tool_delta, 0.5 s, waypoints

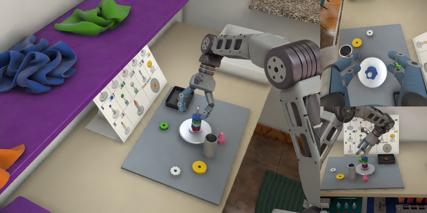R 120 823 796, -29 79 -54, -88 0 48, 67, tips 18 -42 147, 18 41 147, -18 42 147, -18 -41 147. Base. Camera 1821, 0 71 71, 100 1 0

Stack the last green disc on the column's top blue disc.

R530557545477500530501t500500500i500500500m500500500r500500500 B500500500
